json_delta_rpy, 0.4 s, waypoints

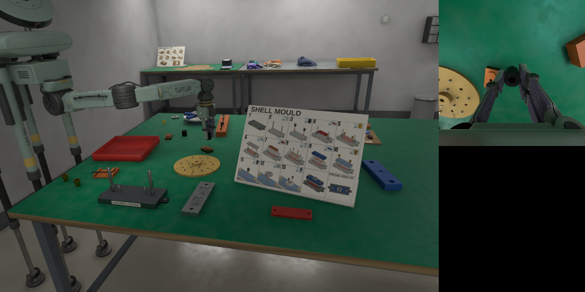R 845 209 64, 1 0 -100, 41 91 0, 26. Base. Camera 1240 -1074 552, -24 89 -38, 97 24 -5

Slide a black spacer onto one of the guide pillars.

{"arm": {"position": {"x": -52.9, "y": -125.6, "z": 40.0}, "rotation": {"roll": 0.0, "pitch": 0.6, "yaw": 3.9}, "grip": 0.00}, "base": {"forward": 0.0, "left": -0.1, "turn_left": 0.0}}
